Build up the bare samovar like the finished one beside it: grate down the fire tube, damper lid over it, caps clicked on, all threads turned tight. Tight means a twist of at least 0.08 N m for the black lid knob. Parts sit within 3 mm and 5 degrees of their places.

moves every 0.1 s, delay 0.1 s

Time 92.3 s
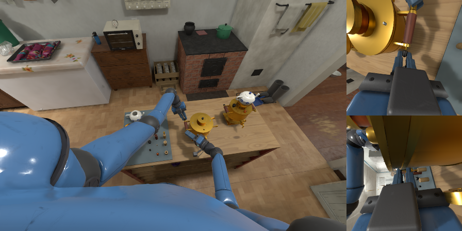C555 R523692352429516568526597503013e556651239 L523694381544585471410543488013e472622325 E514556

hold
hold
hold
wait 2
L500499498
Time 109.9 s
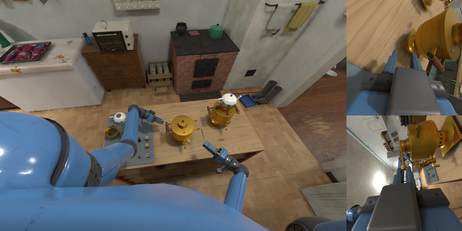C555 R546676326426500568500600500012e547650223 L478703380575566502545452425038e444640303 E514556

hold
R501505500e500505500 L501505500e500505500
R502513500e500513500 L502513500e500513500
R501520500e500519501 L501520500e500519500
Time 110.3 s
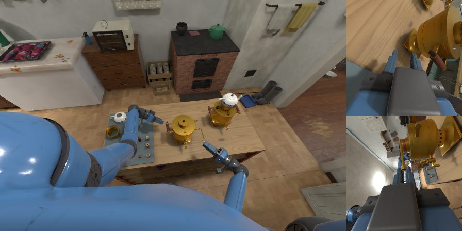C555 R547676326426500568500600500012e548649223 L479703380575566502545452425038e445639304 E514556

R500524500e501521501 L500524500e500520501
R499525500e501521502 L499525500e500520502
R499521500e500521501 L499521500e500520501
R500516500e499520499 L500516500e500521499
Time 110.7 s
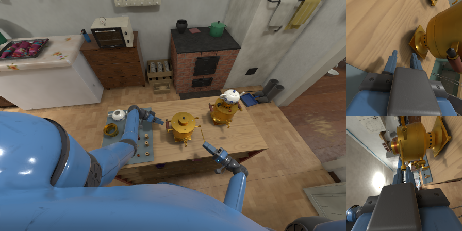C555 R547678326426500568500600500012e548649224 L479704380575566502545451425038e445639304 E514556

R501509500e499516498 L500509500e500518497
hold
hold
hold
